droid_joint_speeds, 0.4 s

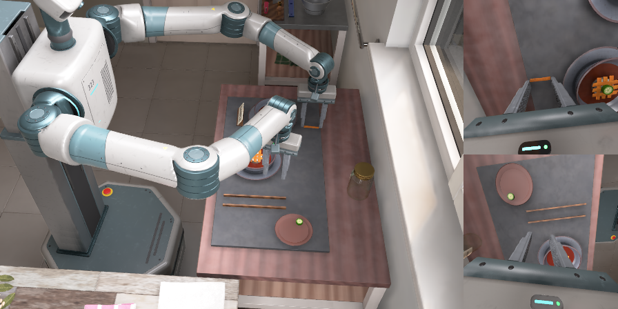R joints 95 19 -102 84 -84 80 -14, 661 -58 107, 0 0 -100, -98 20 0, 47. L joints 84 26 -97 56 91 -79 -58, 774 265 23, 0 0 -100, -100 -4 0, 55. Torso joints 594. Base. Camera 677 -1031 1255, -10 66 -74, 99 14 -1

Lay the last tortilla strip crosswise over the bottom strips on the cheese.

[-0.09, 0.13, -0.02, -0.47, 0.00, 0.00, -0.08, 0.67, 0.00, 0.00, 0.00, 0.00, 0.00, 0.00, 0.00, 0.59, 0.000, 0.000, 0.000, 0.000]
